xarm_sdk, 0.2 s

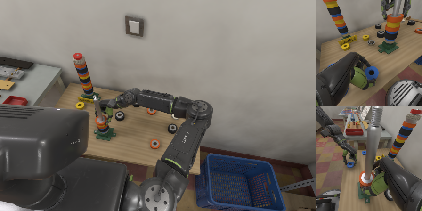R 394 65 154, -43 25 -87, 51 86 0, 35, tips 15 12 124, 14 79 126, 6 45 62, -10 43 56, -22 42 51. L 316 235 30, -14 -48 -87, -96 27 0, 26, tips 15 -18 124, 15 -73 125, 7 -44 64, -10 -42 57, -22 -41 52. Base. Camera -17 -174 868, 61 -3 -79, 11 -99 13
right.set_servo_cartesian([393.5, 65.1, 153.9, -179.9, -30.1, 149.3])
right.set_gripper_position(310)
right.move_thumb(15.1, 12.3, 124.3)
right.move_index(14.4, 79.4, 125.6)
right.move_middle(6.3, 45.3, 62.5)
right.move_ring(-9.8, 43.3, 55.5)
right.move_little(-21.9, 41.9, 50.7)
left.set_servo_cartesian([316.1, 235.5, 30.3, 179.7, -30.1, -105.3])
left.set_gripper_position(230)
left.move_thumb(15.0, -17.8, 124.2)
left.move_index(15.4, -73.3, 125.4)
left.move_middle(6.5, -44.2, 63.6)
left.move_ring(-10.2, -41.7, 56.5)
left.move_little(-21.6, -41.3, 51.7)
base.move(0.0, 0.0, 0.0)

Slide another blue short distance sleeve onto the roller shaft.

right.set_servo_cartesian([397.0, 62.5, 154.4, -179.9, -30.1, 149.2])
right.set_gripper_position(387)
right.move_thumb(15.1, 3.8, 124.3)
right.move_index(14.4, 88.4, 125.5)
right.move_middle(6.3, 44.8, 65.0)
right.move_ring(-9.9, 42.4, 57.4)
right.move_little(-21.7, 40.9, 52.7)
left.set_servo_cartesian([320.3, 228.8, 74.5, 179.7, -30.1, -106.6])
left.set_gripper_position(94)
left.move_thumb(16.0, -33.0, 121.4)
left.move_index(17.0, -58.2, 122.2)
left.move_middle(6.5, -44.3, 63.3)
left.move_ring(-10.4, -42.8, 55.8)
left.move_little(-21.5, -41.8, 51.2)
